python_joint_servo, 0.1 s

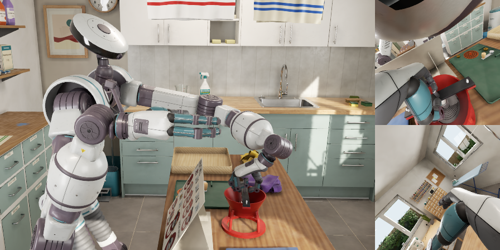R joints 26 43 52 123 66 -68 79, 549 -599 1393, 79 61 -6, 61 -79 3, 119, tips 21 -14 152, 30 130 154, 6 130 155. L joints 100 4 -94 57 112 -107 -118, 693 -74 959, 0 13 -99, 100 6 1, 13, tips 24 -34 134, 26 -79 136, 9 -56 78. Torso joints 511. Base. Camera 640 -1474 1612, -13 96 -26, 99 13 1
right.servo_j([0.452, 0.743, 0.911, 2.141, 1.159, -1.186, 1.374])
right.gripper.move(0.119)
right.move_thumb(0.021, -0.014, 0.152)
right.move_index(0.030, 0.130, 0.154)
right.move_middle(0.006, 0.130, 0.155)
left.servo_j([1.744, 0.074, -1.640, 0.994, 1.963, -1.864, -2.067])
left.gripper.move(0.013)
left.move_thumb(0.024, -0.034, 0.134)
left.move_index(0.026, -0.079, 0.136)
left.move_middle(0.009, -0.056, 0.078)
torso.move(0.511)
base.move(0.000, 0.000, 0.000)

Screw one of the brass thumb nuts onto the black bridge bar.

right.servo_j([0.451, 0.742, 0.911, 2.142, 1.159, -1.187, 1.374])
left.servo_j([1.771, 0.084, -1.618, 1.018, 1.981, -1.891, -2.041])
left.gripper.move(0.020)
left.move_thumb(0.024, -0.029, 0.134)
left.move_index(0.025, -0.085, 0.136)
left.move_middle(0.009, -0.056, 0.084)
